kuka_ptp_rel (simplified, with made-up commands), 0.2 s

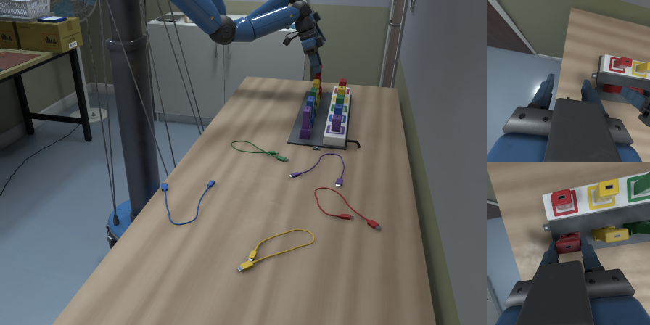R joints -40 38 65 -13 -87 38, 600 149 975, 36 0 -93, 1 -100 0, 45. L joints 18 13 112 10 -91 -15, 590 340 1034, 57 0 -82, 0 -100 0, 55. Torso joints 745. Base. Camera 726 -1571 1478, -21 85 -48, 97 24 0

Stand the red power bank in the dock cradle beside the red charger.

R: PTP_REL {A1 0.03, A2 -0.08, A3 -1.22, A4 0.00, A5 1.26, A6 0.27}
R: GRIP(35.1)
L: PTP_REL {A1 -0.01, A2 0.03, A3 -0.05, A4 -0.01, A5 0.02, A6 0.00}
